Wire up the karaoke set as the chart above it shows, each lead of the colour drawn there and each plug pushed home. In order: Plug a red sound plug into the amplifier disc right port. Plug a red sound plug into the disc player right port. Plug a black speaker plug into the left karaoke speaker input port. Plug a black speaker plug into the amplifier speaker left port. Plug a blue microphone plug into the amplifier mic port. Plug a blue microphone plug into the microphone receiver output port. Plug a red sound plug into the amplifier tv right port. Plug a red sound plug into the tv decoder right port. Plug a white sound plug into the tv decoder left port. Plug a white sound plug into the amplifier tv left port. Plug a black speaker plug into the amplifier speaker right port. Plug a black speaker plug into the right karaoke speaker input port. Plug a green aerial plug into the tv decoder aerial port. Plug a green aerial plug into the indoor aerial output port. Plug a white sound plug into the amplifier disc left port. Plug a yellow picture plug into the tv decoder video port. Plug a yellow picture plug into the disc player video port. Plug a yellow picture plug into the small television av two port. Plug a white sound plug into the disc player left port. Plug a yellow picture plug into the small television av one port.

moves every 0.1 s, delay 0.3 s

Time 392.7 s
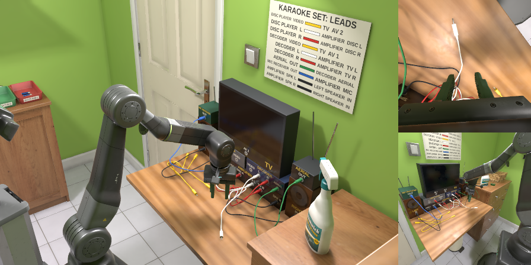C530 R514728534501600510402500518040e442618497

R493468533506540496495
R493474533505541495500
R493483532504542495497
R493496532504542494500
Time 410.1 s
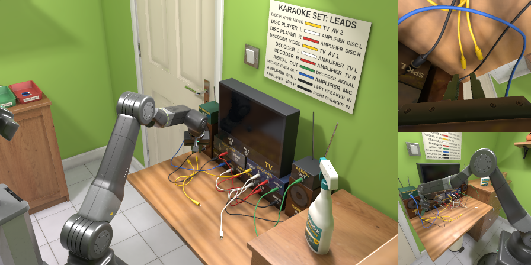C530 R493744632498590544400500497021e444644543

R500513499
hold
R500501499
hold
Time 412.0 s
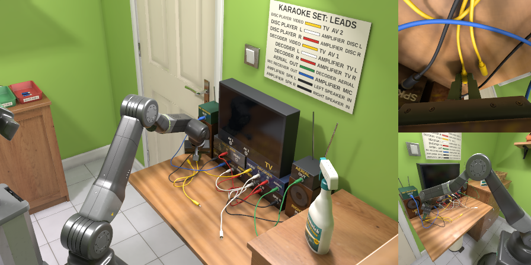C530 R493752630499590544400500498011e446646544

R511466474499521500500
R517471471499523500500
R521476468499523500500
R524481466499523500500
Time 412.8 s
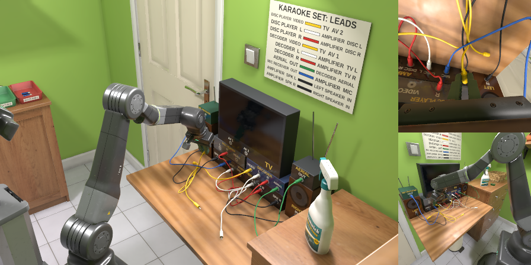C530 R504727606522591536416499554011e438628524

R528513482499512500500
R525516491499508500500
R520511499500504499500
R514505505
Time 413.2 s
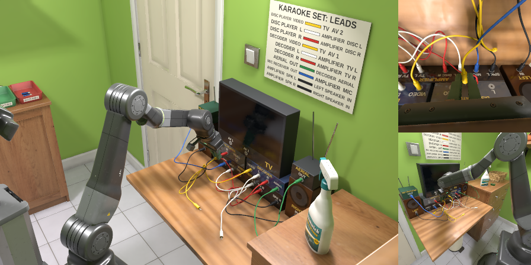C530 R517727593532591527437499577011e441627521

R507500504
R502499501500500500500
hold
hold
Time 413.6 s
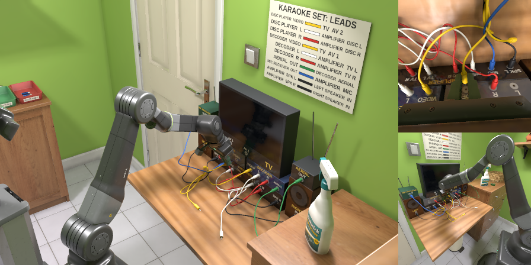C530 R527732592534591524442500582011e447632525

hold
R503499502
R506499504
R506500504
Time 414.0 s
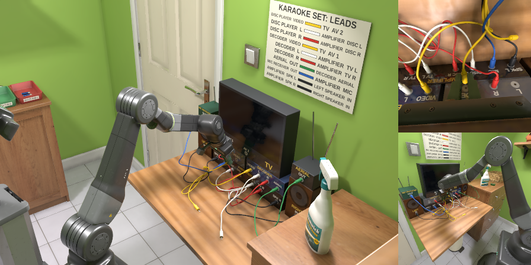C530 R527732592534591524443500582011e448632525

R505499503
R504499502
R503499502500500500500
hold
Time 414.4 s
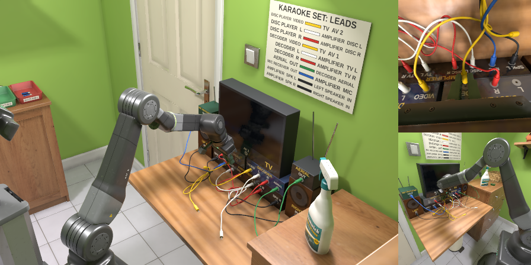C530 R529732594534591524443500582011e449633526

R501499501
hold
hold
hold
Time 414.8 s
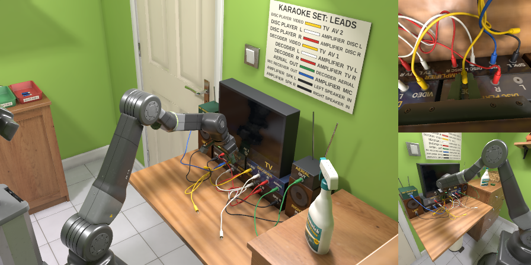C530 R531732595534591523443500582011e450634527

hold
R503499502
R505499504
R507499505
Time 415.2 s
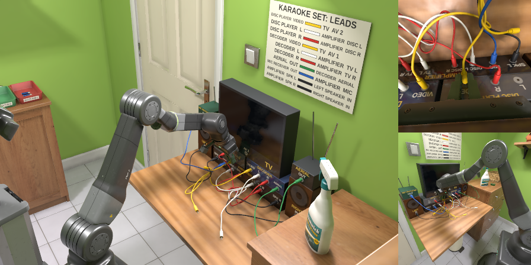C530 R531732595534591523443500582011e450634527

R507499505
R509500506
R509500506
R508499505
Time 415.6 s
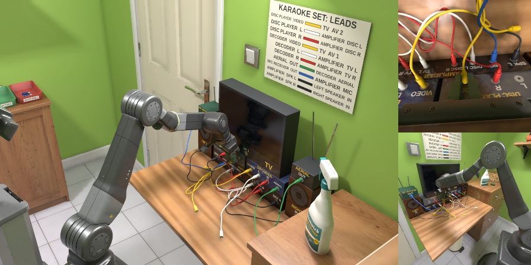C530 R532732596533592523443500582011e451636528

R507499505
R504499503
R501499501
hold
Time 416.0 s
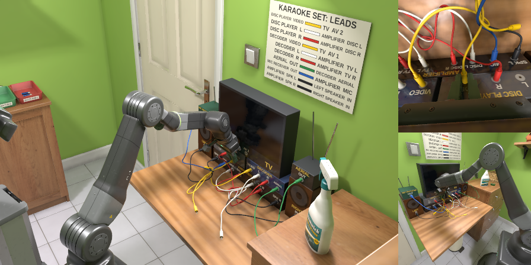C530 R533732596532592522443500582011e452637529

hold
hold
R500499499500500500500
hold
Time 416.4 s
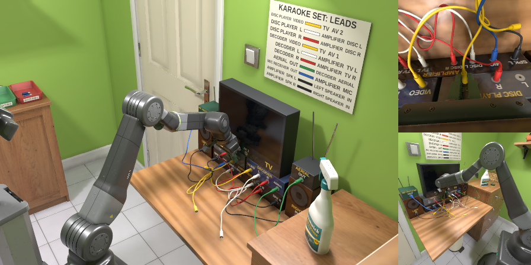C530 R533732596533592523443500582011e452636529

hold
hold
R499499499
hold
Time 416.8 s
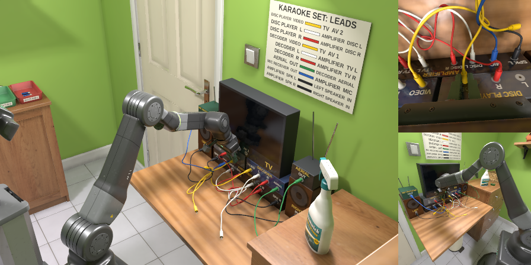C530 R533732596533592523443500582011e452636528

hold
hold
R499499499500500500510
hold
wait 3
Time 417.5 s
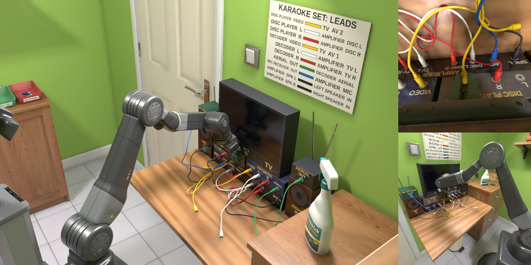C530 R533732596533592523443500582011e452636528

hold
R497493498501500499500
R493486496501499499500
R484480495499496501500
R474477496498490503500
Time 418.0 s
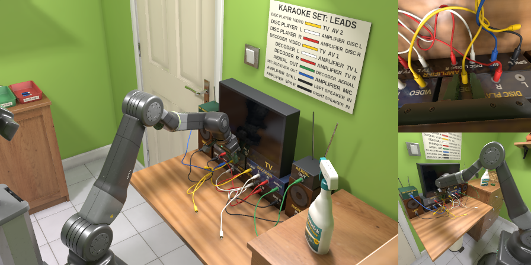C530 R533732596533592523443500582021e451636528

R460481503495478505500
R450490510492467507500
R453503517490461507500
R462514520489460506500
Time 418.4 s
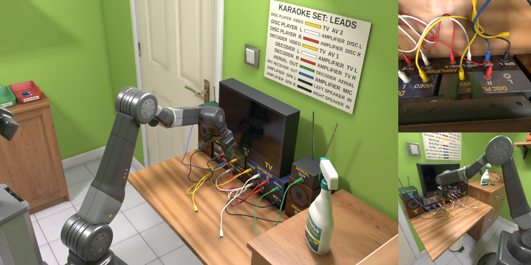C530 R526724595530592525436500577021e446630523

R473525521489462505500
R482530521490467503500
R489525516493476501500
R494515509496485500500
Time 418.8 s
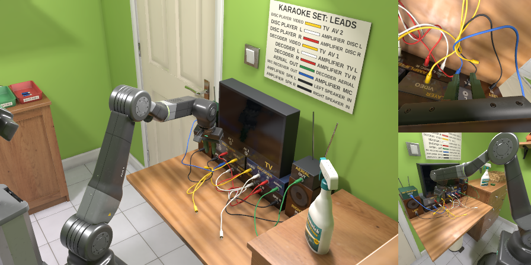C530 R505726602506598520403501525021e444634530

R497506503499492500500
hold
R500499499500500500500
hold
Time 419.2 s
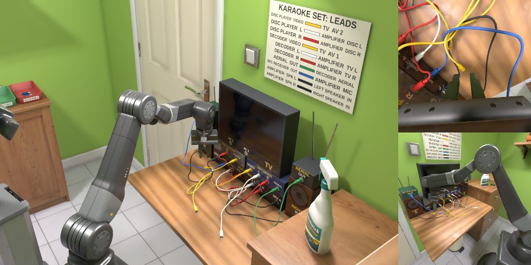C530 R501735608499599511400500494021e446640537

R499500500
R498503503498496498500
R498507507496491496500
R497512513494486494500
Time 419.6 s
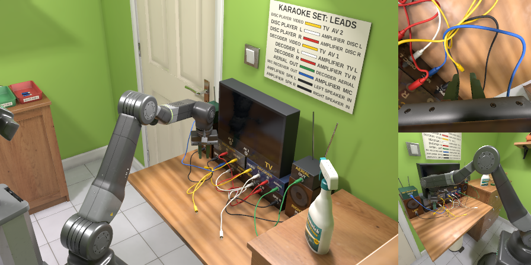C530 R501736609499599511400500492021e446640538

R497516516493482492500
R497518516494482492500
R497519513495485493500
R498518508497491495500
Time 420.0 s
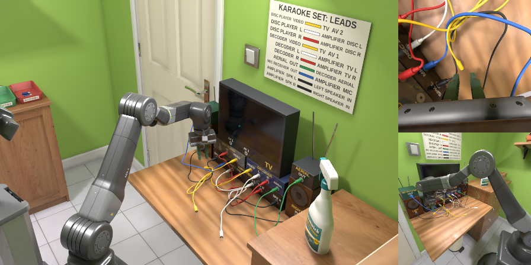C530 R500741614506600502405507471021e444646545

R499516502
R502512496
R504508493
R504503491
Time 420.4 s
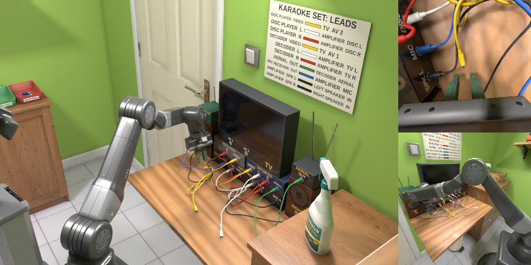C530 R499749618513599499411511457021e443651550

R505500489
R505498487
R506498488
R506498489
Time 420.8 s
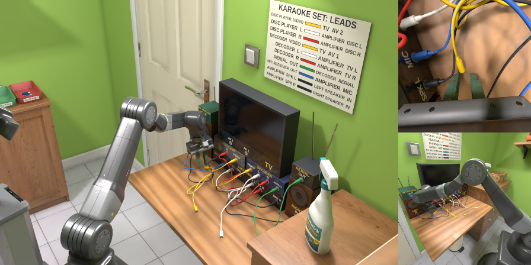C530 R500752616513599499411512457021e444651550

R505498490500500500479
hold
hold
R500499499
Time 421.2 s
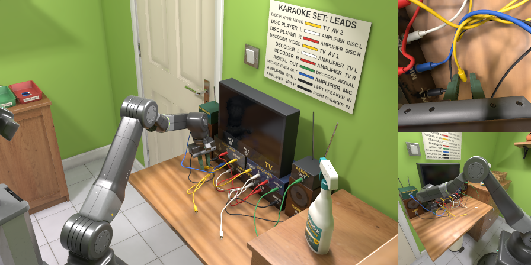C530 R503751611513599499410512457020e445649547

hold
hold
hold
hold
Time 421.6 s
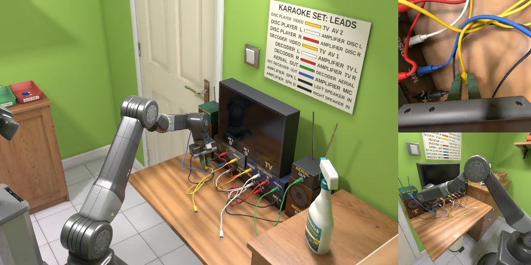C530 R503751610513599499411512457011e446648547

hold
R499491498501502500500
R498481497502506501500
R498472495504510502500
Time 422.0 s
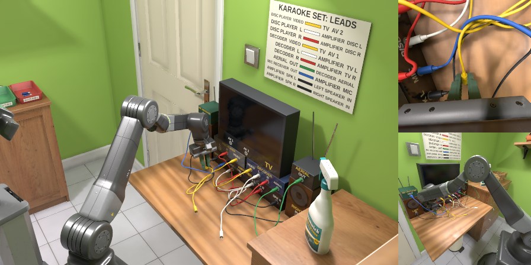C530 R503751610513599499410512457011e446648547

R498467494505513503500
R501463489507518504500
R506464486509524504500
R510467482511527504500
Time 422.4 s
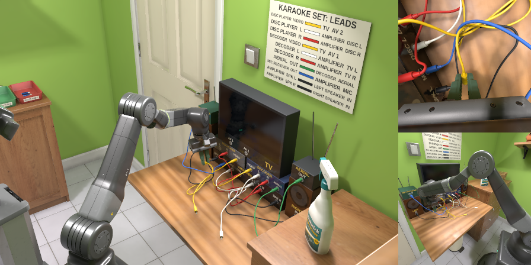C530 R503742609511599502406511468011e445644543

R513471480512529503500
R517474478512529501500
R520478476512529499500
R523483474512528498500
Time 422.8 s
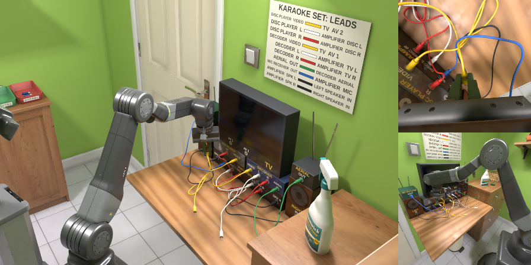C530 R506727603508599513400508506011e444635532

R525487472511527497500
R528490470510526495500
R529492470509525494500
R529496475508523495500
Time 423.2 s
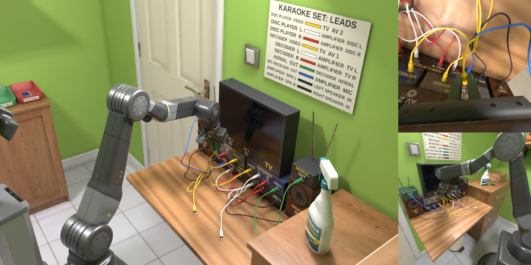C530 R516719592518595526413503550011e442627520

R528500482506519495500
R524502493503511497500
R517501502501504498500
R508500503
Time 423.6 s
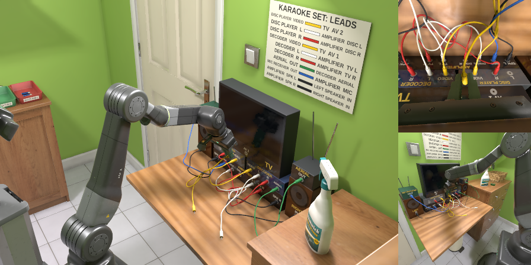C530 R529716580535589528437500578011e442623512

R501499501
hold
hold
R503499501
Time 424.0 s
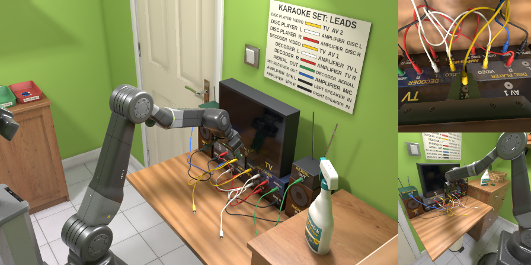C530 R535717580539588527443500582011e446625514

R506498503500500501500
R506499504
R505499504
R504499503
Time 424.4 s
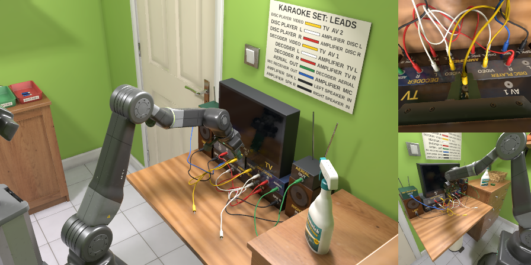C530 R536717581539588527443500582011e446626514

R504499502
hold
hold
hold
